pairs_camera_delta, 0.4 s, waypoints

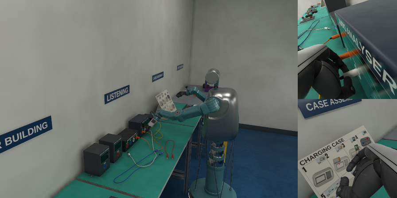R 311 -25 2494, -84 54 3, -13 -26 96, 7, tips 18 31 106, 18 63 108, 6 44 74. L -21 310 2126, -44 81 38, 34 -24 91, 1, tips 15 -36 105, 18 -58 108, 6 -45 62. Base. Camera 1710, 1 -97 -26

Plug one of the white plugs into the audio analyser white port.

R: position x=-1 y=+0 z=+0 rotation rx=+0.0 ry=+0.0 rz=-0.1 grip=+1 thumb thumb_x=+0 thumb_y=+0 thumb_z=+1 index index_x=+0 index_y=+0 index_z=+0 middle middle_x=-1 middle_y=+0 middle_z=+0 | L: position x=+4 y=+1 z=-2 rotation rx=-0.1 ry=+0.4 rz=+0.0 grip=-1 thumb thumb_x=+4 thumb_y=-12 thumb_z=-6 index index_x=+3 index_y=+12 index_z=-7 middle middle_x=+0 middle_y=+1 middle_z=+1 | base forward=+0 left=+0 turn_left=+0.0
